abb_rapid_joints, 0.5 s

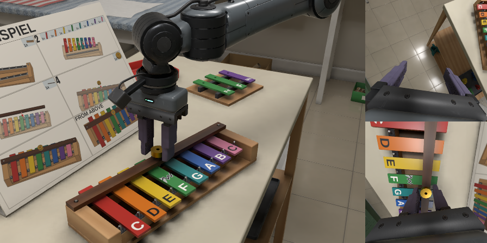R joints 32 3 6 56 19 -88 138, 598 -333 72, 1 0 -100, 29 -96 0, 34. L joints 86 31 -118 113 -48 -35 -32, 457 93 164, 39 -15 -91, -26 -97 5, 94. Torso joints 530. Base. Camera 1030 160 474, -63 -62 -47, -71 70 2
T_ROB_R: MoveAbsJ [32.1,2.9,6.0,56.1,18.6,-87.8,137.8], vmax, fine, tool0;
T_ROB_R: g_MoveTo 34.2;
T_ROB_L: MoveAbsJ [85.9,31.4,-117.5,112.9,-47.6,-34.8,-32.0], vmax, fine, tool0;
T_ROB_L: g_MoveTo 94.0;
Set_torso [529.8];
Set_base [0.0,0.0,0.0];

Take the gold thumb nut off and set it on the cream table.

T_ROB_R: MoveAbsJ [32.4,2.8,6.0,55.7,20.5,-87.7,139.6], vmax, fine, tool0;
T_ROB_R: g_MoveTo 0.2;
